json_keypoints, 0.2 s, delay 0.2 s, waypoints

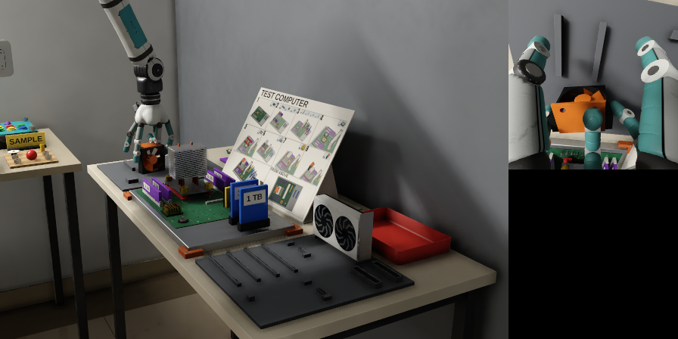R 619 133 69, 1 0 -100, 59 -81 0, 82, tips 0 -94 145, 88 -29 145, 20 26 148, 11 -16 96, -68 -23 154. Base. Camera -214 -1485 555, 58 76 -29, 80 -60 0
{"arm": {"points": [617.8, 132.8, 188.5, 588.7, 173.9, 68.3, 648.3, 91.5, 68.7], "thumb": [0.0, -93.7, 145.3], "index": [87.9, -28.5, 145.4], "middle": [19.8, 26.3, 148.1], "ring": [11.3, -16.3, 96.5], "little": [-67.7, -23.4, 154.5]}, "base": [0.0, 0.0, 0.000]}

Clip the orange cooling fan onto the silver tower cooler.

{"arm": {"points": [611.0, 101.1, 251.5, 572.4, 127.0, 131.2, 651.7, 75.4, 131.8], "thumb": [0.0, -94.4, 145.3], "index": [88.1, -28.2, 145.9], "middle": [13.6, 17.3, 145.6], "ring": [12.4, -16.5, 93.3], "little": [-70.8, -24.6, 153.3]}, "base": [-0.2, 0.0, 0.000]}
